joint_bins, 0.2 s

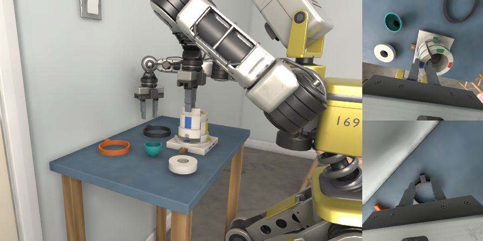R joints 92 19 -88 53 -89 93 -115, 587 -153 60, 0 0 -100, -52 -86 0, 40. L joints 128 8 -109 98 -53 75 -103, 358 -28 145, 0 0 -100, -3 -100 0, 18. Torso joints 226. Base. Camera 45 754 333, 39 -88 -27, -91 -41 4

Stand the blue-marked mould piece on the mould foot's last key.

128 128 128 128 128 128 128 92 127 128 128 128 127 127 128 0 128 128 128 128
